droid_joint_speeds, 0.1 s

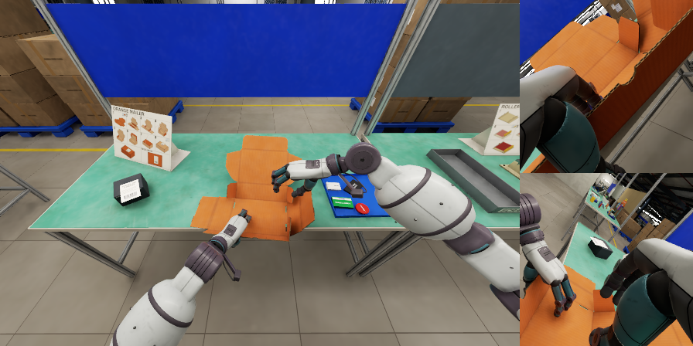R joints 47 51 -34 122 90 -58 -37, 557 -95 219, 13 33 -94, 15 93 35, 46, tips 22 24 154, 30 91 155, 6 91 155. L joints 6 27 -26 127 -3 -46 15, 517 77 3, 41 -5 -91, -82 42 -39, 75, tips 21 -10 153, 30 -107 155, 6 -105 154. Torso joints 516. Base. Head 0 45. Camera 170 -1 691, 71 0 -71, 0 -100 0

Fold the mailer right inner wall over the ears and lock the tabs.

[0.69, -0.41, -0.55, -0.25, -0.43, -0.87, 0.55, 0.62, 0.000, 0.000, 0.000, 0.000, 0.000, 0.000, 0.000, 0.000, 0.000, 0.00, 0.00, 0.00, 0.01, -0.01, 0.00, 0.00, 0.50, 0.000, 0.000, 0.000, 0.000, 0.000, 0.000, 0.000, 0.000, 0.000, 0.000, 0.000, 0.000, 0.00, 0.00, 0.00]
